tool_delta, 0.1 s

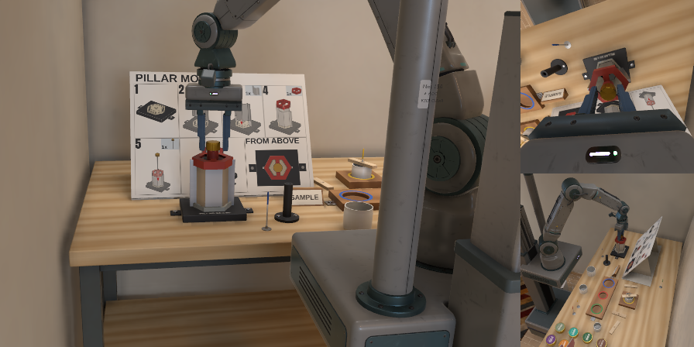R -84 271 1132, 1 100 -1, -100 1 -3, 36. Base. Camera 1239, 1 28 96, 100 -4 0

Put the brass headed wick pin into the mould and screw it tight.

R500500500499500454492 B500500500
